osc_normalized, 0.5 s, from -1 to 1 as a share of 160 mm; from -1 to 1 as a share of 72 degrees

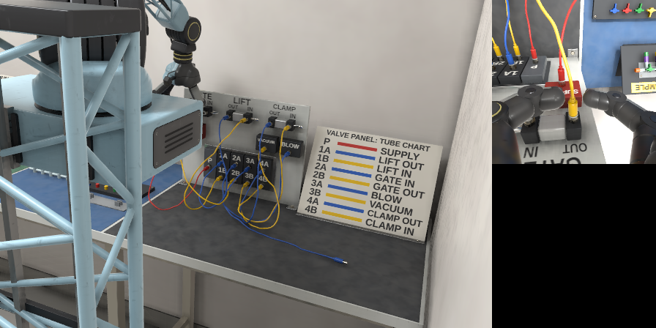R 865 298 1137, 16 9 -98, 6 99 10, 20, tips 0 -23 158, 30 124 157, 0 20 160, -30 124 157. Camera -487 -442 1528, 88 33 -34, 37 -93 6

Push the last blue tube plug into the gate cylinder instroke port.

[-0.442, -0.200, 0.283, -0.007, -0.012, -0.162, 0.74, 0.000, 0.000, 0.000, 0.000, 0.000, 0.000, 0.000, 0.000, 0.000, 0.000, 0.000, 0.000]
